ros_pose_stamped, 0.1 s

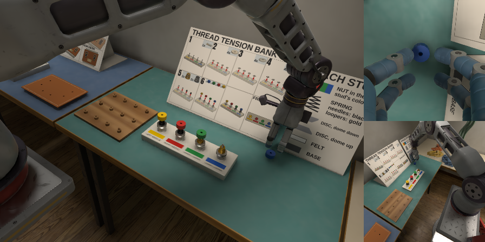R 771 -389 62, -1 1 -100, 100 2 -1, 24, tips 19 -20 147, 18 20 146, -18 20 147, -18 -20 147. Base. Camera 120 -429 575, 68 40 -62, 55 -84 6
pose: {position: {x: 0.7710, y: -0.3887, z: 0.0616}, orientation: {x: -0.701, y: -0.713, z: -0.002, w: 0.007}}
gripper: {position: 0.0244}
thumb: {thumb_x: 0.0185, thumb_y: -0.0202, thumb_z: 0.1469}
index: {index_x: 0.0184, index_y: 0.0202, index_z: 0.1464}
middle: {middle_x: -0.0184, middle_y: 0.0201, middle_z: 0.1467}
ring: {ring_x: -0.0184, ring_y: -0.0203, ring_z: 0.1466}
base: {forward: 0.0000, left: 0.0000, turn_left: 0.000}

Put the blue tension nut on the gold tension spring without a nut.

pose: {position: {x: 0.7705, y: -0.3881, z: 0.0605}, orientation: {x: -0.699, y: -0.715, z: -0.003, w: 0.007}}
gripper: {position: 0.0246}
index: {index_x: 0.0184, index_y: 0.0203, index_z: 0.1463}
middle: {middle_x: -0.0184, middle_y: 0.0202, middle_z: 0.1467}
ring: {ring_x: -0.0184, ring_y: -0.0206, ring_z: 0.1465}
